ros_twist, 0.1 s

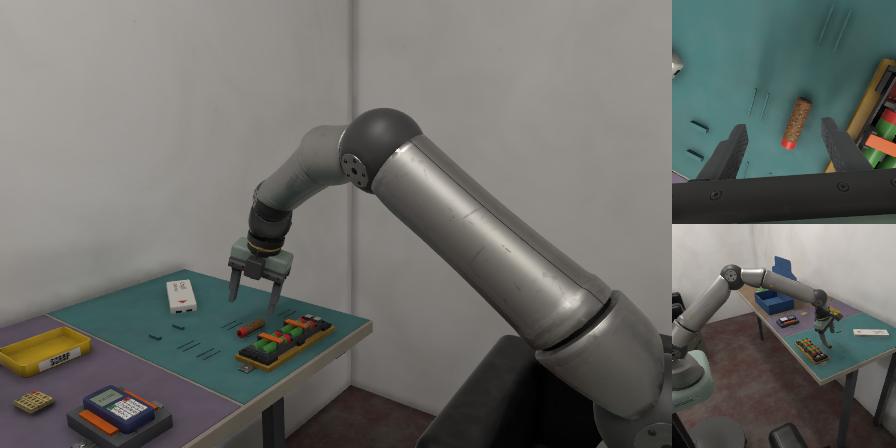R 717 -148 62, 30 0 -95, -88 -39 -28, 70. Base. Camera 60 512 436, 55 -80 -23, -82 -57 0

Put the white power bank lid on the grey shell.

twist: {linear: {x: 0.260, y: 0.029, z: -0.017}, angular: {x: -1.03, y: -0.54, z: 0.62}}
gripper: {position: 0.070}
cmd_vel: {linear: {x: 0.000, y: 0.000}, angular: {z: 0.00}}
